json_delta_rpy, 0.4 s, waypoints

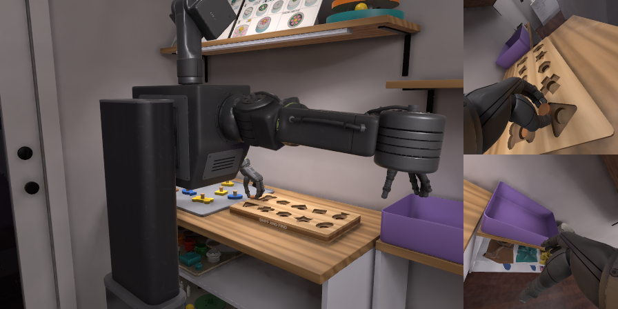R 402 -399 218, 0 1 -100, 85 -52 0, 81, tips 13 -10 103, 18 89 104, 3 90 105, -11 90 102, -24 88 86. L 505 192 68, 0 0 -100, -25 97 0, 19, tips 12 -23 104, 20 -55 105, 5 -55 105, -9 -36 47, -18 -35 43. Base. Camera -526 -718 480, 70 69 -18, 70 -71 -1

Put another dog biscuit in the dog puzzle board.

{"right": {"position": {"x": -0.2, "y": -0.5, "z": -0.1}}, "left": {"position": {"x": -6.3, "y": -137.7, "z": -0.5}, "rotation": {"roll": -0.1, "pitch": -0.1, "yaw": -1.5}, "grip": 0.06, "thumb": {"thumb_x": 1.5, "thumb_y": -10.6, "thumb_z": -2.6}, "index": {"index_x": -0.8, "index_y": 5.3, "index_z": -1.3}, "middle": {"middle_x": -0.1, "middle_y": 5.4, "middle_z": -1.8}, "ring": {"ring_x": -0.3, "ring_y": 0.7, "ring_z": 0.5}, "little": {"little_x": 0.3, "little_y": 0.0, "little_z": -0.1}}, "base": {"forward": 0.1, "left": -0.1, "turn_left": 0.0}}
